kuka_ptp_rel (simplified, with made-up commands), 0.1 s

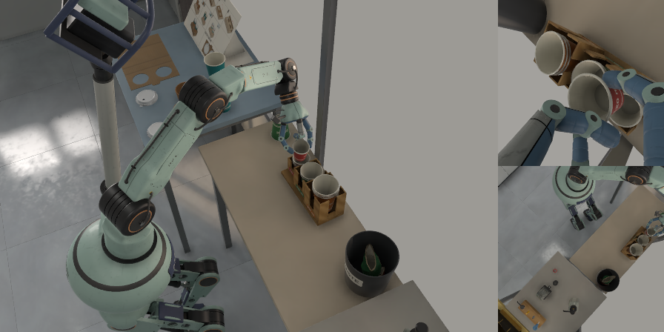R joints -36 38 69 -44 88 -55, 510 193 190, 12 -66 -74, -19 72 -67, 49, tips 0 29 103, 30 17 147, -30 16 147. Torso joints 148. Base. Camera 249 -868 1437, 5 63 -77, 99 -15 -6

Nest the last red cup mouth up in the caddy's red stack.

PTP_REL {A1 -0.58, A2 2.01, A3 -2.36, A4 -1.28, A5 1.51, A6 -0.18}
GRIP(34.3)
